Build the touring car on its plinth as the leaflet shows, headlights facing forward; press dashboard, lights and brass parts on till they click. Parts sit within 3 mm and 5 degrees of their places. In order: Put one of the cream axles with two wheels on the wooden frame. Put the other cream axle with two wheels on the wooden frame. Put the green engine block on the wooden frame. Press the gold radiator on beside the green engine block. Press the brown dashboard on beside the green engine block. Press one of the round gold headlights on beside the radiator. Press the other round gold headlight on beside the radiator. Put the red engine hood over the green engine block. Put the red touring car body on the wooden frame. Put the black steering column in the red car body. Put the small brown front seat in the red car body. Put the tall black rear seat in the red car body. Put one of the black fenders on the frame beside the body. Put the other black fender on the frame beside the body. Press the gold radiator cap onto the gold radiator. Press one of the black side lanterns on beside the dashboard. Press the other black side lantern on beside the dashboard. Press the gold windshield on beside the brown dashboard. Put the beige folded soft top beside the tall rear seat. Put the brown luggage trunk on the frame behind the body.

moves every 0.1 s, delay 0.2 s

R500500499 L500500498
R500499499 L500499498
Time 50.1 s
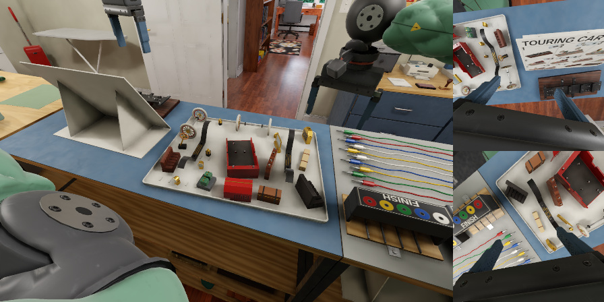C541 R568565355500600500420500561110e658525268 L434536405500600500420500561110e342507323 E537540

R500496498e499497502 L500496498e502497505
R500493498e499493502 L500492498e502493505
R500489498e499489502 L500488498e502489505
R501486498e499486502 L500485498e502486505
R501481499e499482502 L500482499e502482505
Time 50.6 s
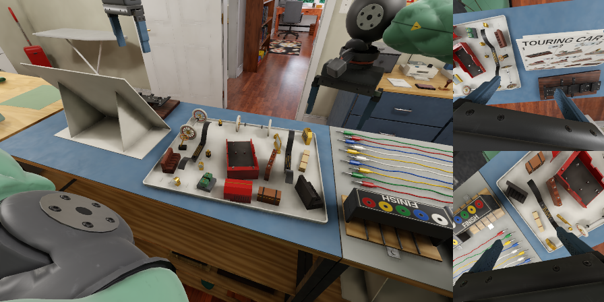C541 R568565355500600500420500561110e658525268 L434535405500600499420500561110e342507323 E537540

R500477499e498479503 L500478499e502479505
R500476498e498478503 L500475498e503479505
R500473498e498477502 L500472498e503478505
R500476498e498479502 L500476498e503480505
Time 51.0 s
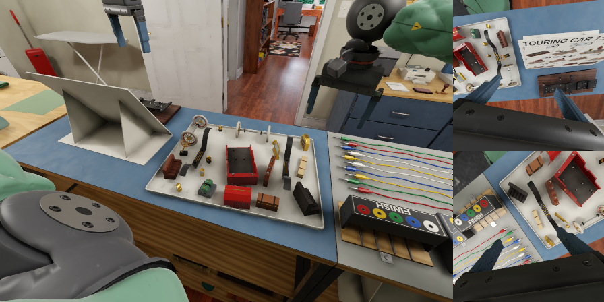C541 R568565355500600500420500561110e658525268 L434535405500600499420500561110e342507323 E537540

R500481499e498483503 L500481498e502482505
R500483499e499483503 L500482498e502483505
R500482499e499482502 L500482498e502482505
R500481498e499482502 L500480498e502481505
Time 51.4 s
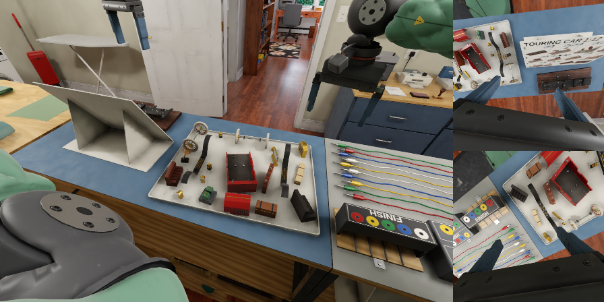C541 R568563355500600500420500561110e658524268 L434534405500600499420500561110e342507323 E537540

R500480498e499481502 L500480498e502480505
R500479498e499480502 L501479498e502480506
R500480498e499481502 L500480498e502480506
R501479498e499479502 L500478498e502479505
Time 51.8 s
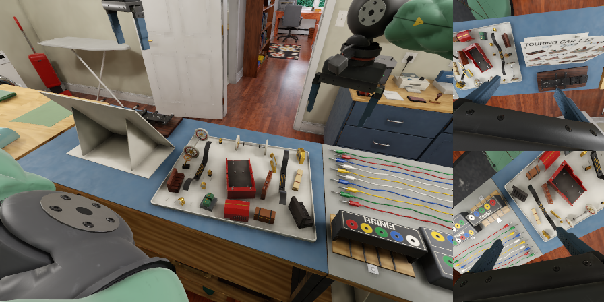C541 R568563355500600500420500561110e658524268 L434534405500600499420500561110e342507323 E537540

R501477498e498478502 L500477498e502478505
R500478498e498479503 L500478498e503479505
R500480499e498481503 L500480498e503481505
R500482499e498483503 L500481498e502482506
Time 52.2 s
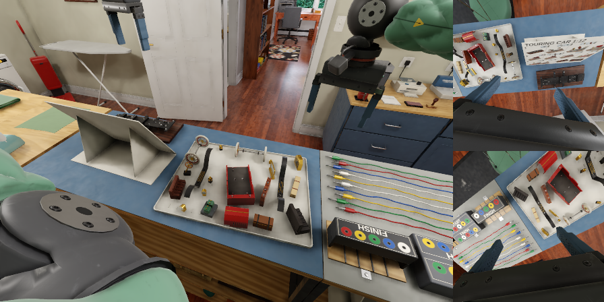C541 R568563355500600500420500561110e658524268 L434534405500600499420500561110e342507323 E537540

R500480498e499481503 L500480498e502481506
R500478498e499478502 L500477498e502478506
R500476498e498477502 L500476498e503477505
R500479498e498480503 L500478497e503480505
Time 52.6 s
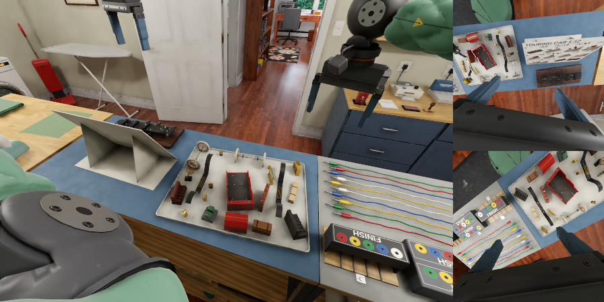C541 R568563355500600500420500561110e658524268 L434534405500600499420500561110e342507323 E537540

R500481498e498482503 L500481498e502482506
R501480498e499481503 L500480498e502481506
R500478499e499479503 L500478498e502478506
R500478498e498478503 L501477498e503478505
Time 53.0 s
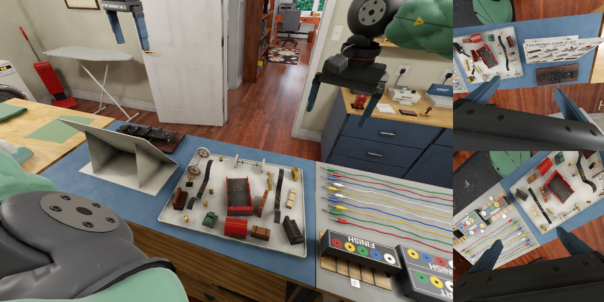C541 R568563355500600500420500561110e658524268 L434534405500600499420500561110e342507323 E537540

R500480498e498481503 L500480498e503481506
R501479498e498481502 L500479498e503481506
R500482498e499482503 L500481498e502482506
R500480498e499480503 L500480498e502480506
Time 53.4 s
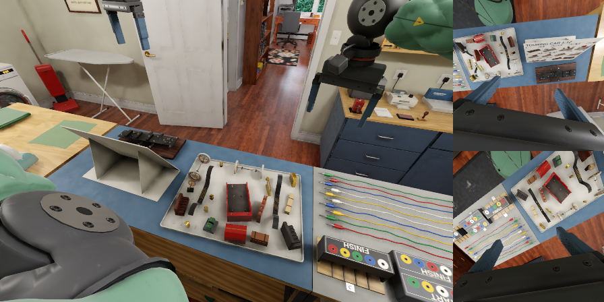C541 R568563355500600500420500561110e658524268 L434534405500600499420500561110e342507323 E537540

R500478498e498479503 L500478497e502479505
R500478498e498480503 L500478497e503479505
R500480498e498481503 L500480497e503481506
R501481498e499481503 L500481498e503481506
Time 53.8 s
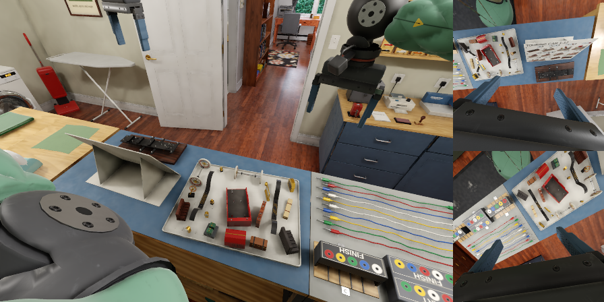C541 R568563355500600500420500561110e658524268 L434534405500600499420500561110e342507322 E537540

R501484498e499483503 L500484498e502482506
R500488498e499486503 L501487498e502484506
R500492498e499491503 L501492498e502490506
Re498496503 L500496498
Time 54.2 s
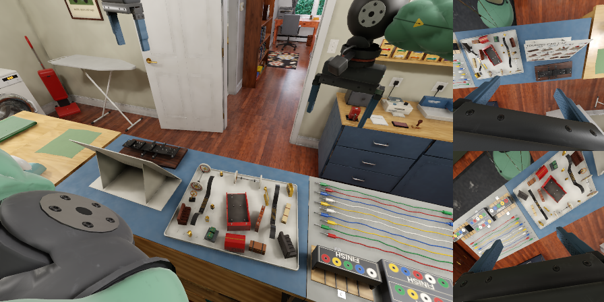C541 R568564354500600500420500561110e658524268 L434535405500600499420500561110e341507322 E537540

hold
hold
hold
hold
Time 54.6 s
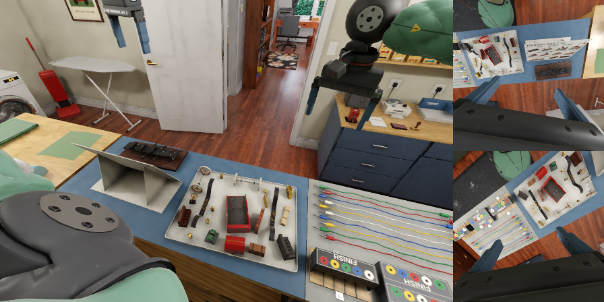C541 R568565354500600500420500561110e658525268 L434536405500600499420500561110e341507322 E537540

hold
E510501
E534504
E567508
E601512
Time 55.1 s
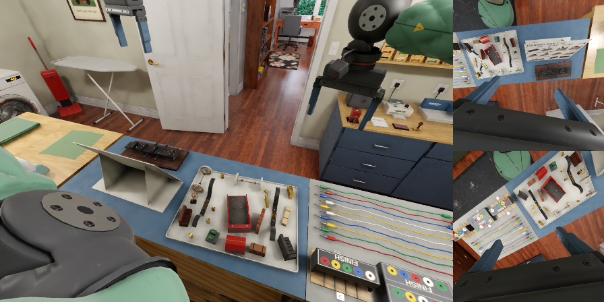C541 R570565353500600500421500562110e659525265 L437536406500600499421500562110e343507325 E538540

E623515
E632516
E624514
E599511
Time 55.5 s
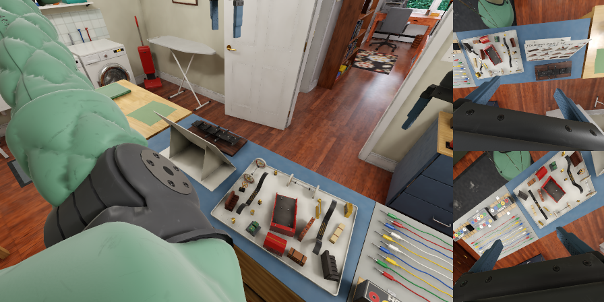C544 R615564315500600500453500588110e662524199 L514534417499600500453500588110e396506380 E561543

E563507
hold
hold
hold
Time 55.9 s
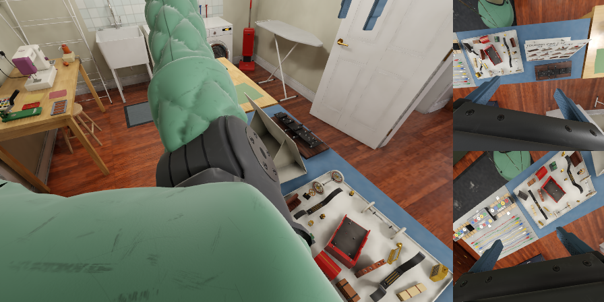C546 R641563264500600500491500600110e638523139 L588533397499600500491500600110e464505409 E584546

hold
hold
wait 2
B500502501
B499504502
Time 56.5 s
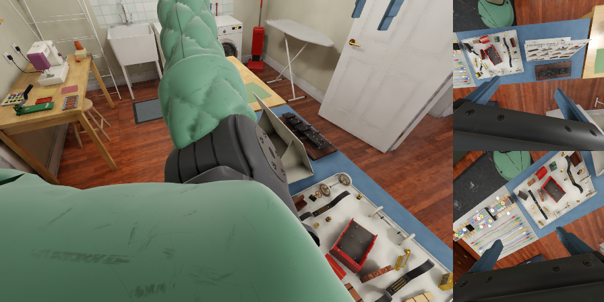C546 R642563261500600500493500600110e636522135 L592533395499600500493500600110e469505410 E586546

B499508504
B498512506
B498515507
B497518509
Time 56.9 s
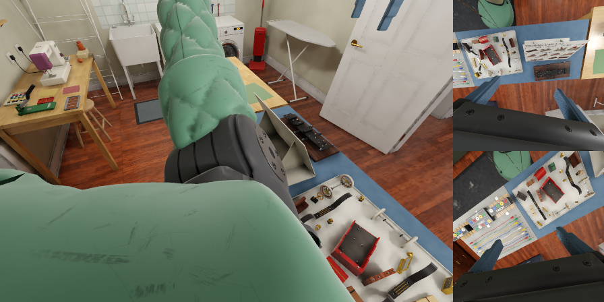C546 R642563261500600500493500600110e636522135 L591533395499600500493500600110e469505410 E586546

B497522511
B496525513
B496528514
B495531515
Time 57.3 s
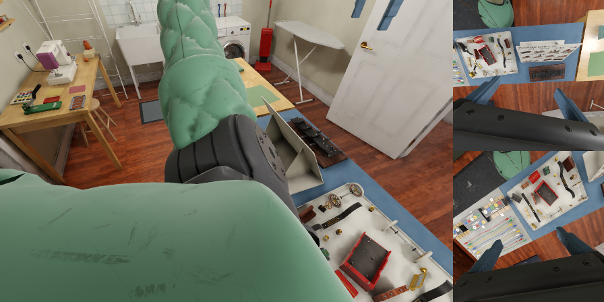C546 R642563261500600500493500600110e636522134 L592533395499600500493500600110e470505409 E586546

B495534517
B494536519
B494539520
B494541520
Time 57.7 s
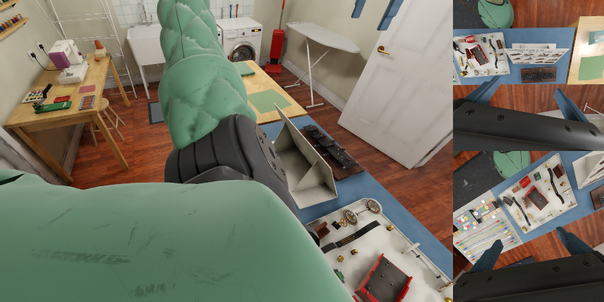C546 R642563261500600500493500600110e636522133 L592533395499600500493500600110e470505408 E586546

B493542521
B492545523
B492546523
B493548524
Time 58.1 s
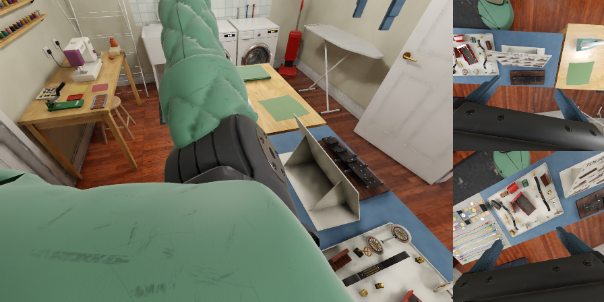C546 R643562260500600499493501600110e639523130 L593533394500600500493500600110e474505406 E586546

B493548524
B492550525
B492550525
B491550525
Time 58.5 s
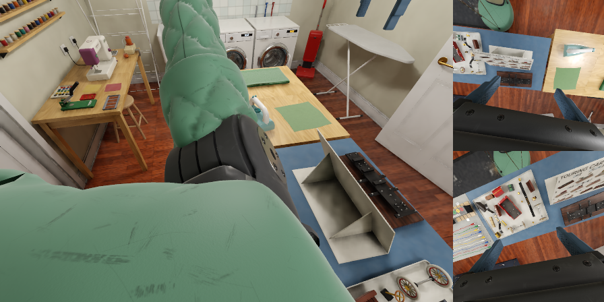C547 R642563256499600499493501600110e633522122 L592534390499600499493501600110e471503401 E586546

B491550525
B491550525
B492547524
B493548524
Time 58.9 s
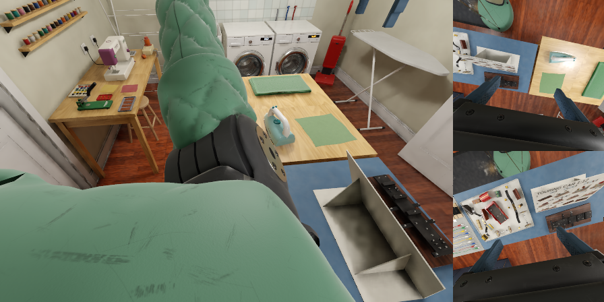C547 R641561255500600500493500600110e635522122 L591532389500600500493500600110e471502402 E586546

B493546523
B493545523
B493543522
B494541521
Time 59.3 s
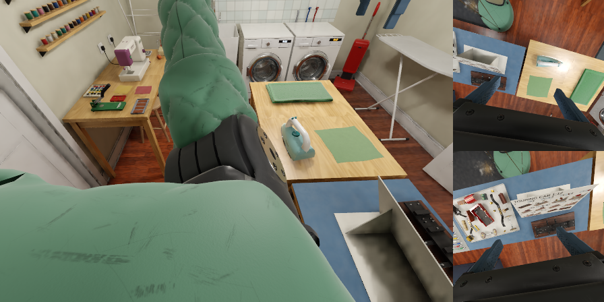C547 R642562256499600499493501600110e634522121 L591533390499600500493500600110e470503401 E586546

B494538520
B494537519
B494535517
B495532516
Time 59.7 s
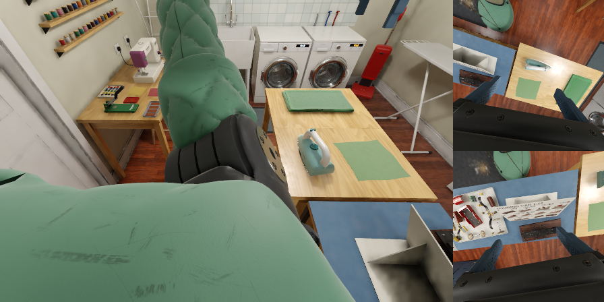C547 R641562256500600500493500600110e633522125 L591532390499600500493500600110e469502405 E586546

B495529515
R500500506 B496526513
B497523511
B497520510
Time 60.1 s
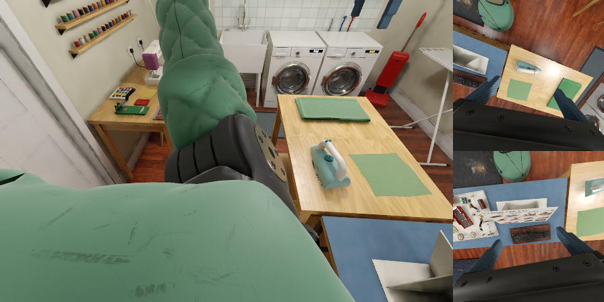C546 R641562260500600499493501600110e636521132 L591533394500600500493500600110e469504407 E586546

B498516508
B498512506
B499509505
B499506503
